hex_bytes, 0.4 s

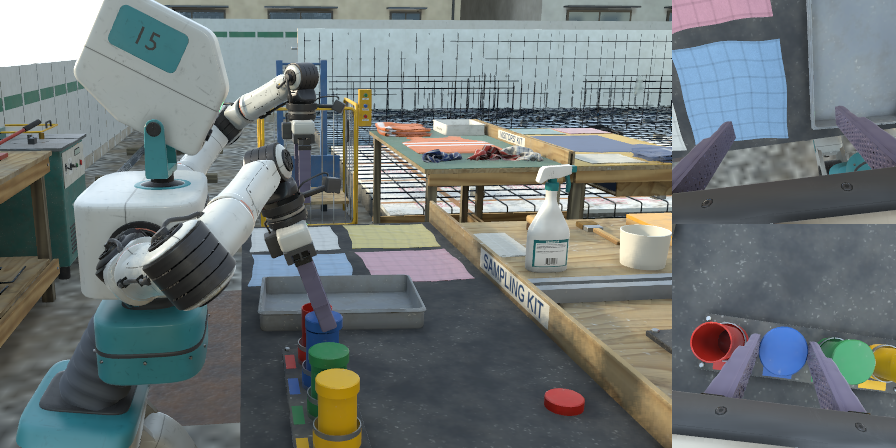R -17 424 1090, 33 94 4, 12 0 -99, 60. L -76 330 1621, 0 100 0, 12 0 -99, 128. Base. Camera 558, 0 24 97, 100 0 0

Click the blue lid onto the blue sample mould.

7EA80283C800800800980800800800800800800000800800800
